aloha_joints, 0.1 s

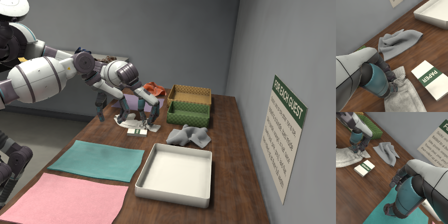R joints 108 58 -60 108 67 -74 28, 791 -262 930, 0 -1 -100, 95 31 0, 49, tips 21 23 153, 30 93 154, 6 93 154. L joints 106 24 -67 89 39 -83 56, 898 1 835, 2 0 -100, -100 2 -2, 1, tips 22 -44 154, 30 -65 156, 6 -65 155. Torso joints 291. Base. Camera 1146 -1434 1402, -10 94 -33, 99 14 9
[1.849, 0.418, -1.162, 1.549, 0.689, -1.442, 0.976, 0.01, 0.022, -0.044, 0.154, 0.030, -0.065, 0.156, 0.006, -0.065, 0.155, 1.877, 1.007, -1.042, 1.878, 1.178, -1.297, 0.493, 0.42, 0.021, 0.023, 0.153, 0.030, 0.093, 0.154, 0.006, 0.093, 0.154, 0.291, 0.000, 0.000, 0.000]

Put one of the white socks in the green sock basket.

[1.868, 0.441, -1.144, 1.576, 0.750, -1.442, 0.913, 0.00, 0.025, -0.079, 0.139, 0.028, -0.041, 0.145, 0.007, -0.053, 0.149, 1.885, 1.010, -1.056, 1.879, 1.180, -1.290, 0.497, 0.42, 0.022, 0.023, 0.153, 0.030, 0.093, 0.154, 0.006, 0.093, 0.155, 0.293, 0.000, 0.000, 0.000]
